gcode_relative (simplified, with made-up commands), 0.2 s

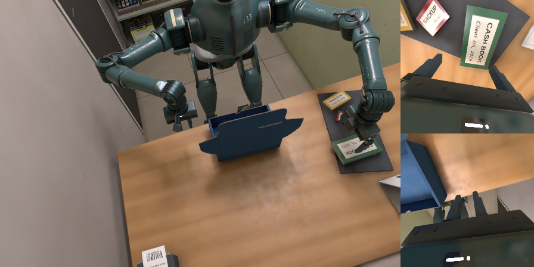R 430 -259 122, 0 0 -100, 3 -100 0, 26. L 603 305 98, -2 0 -100, 100 4 -2, 110. Base. Camera 960 -185 971, -49 -3 -87, 18 98 -13

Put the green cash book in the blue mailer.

T2 G91 G1 X17.4 Y30.7 Z-15.3 A0.1 B0.0 C2.6 S110.0
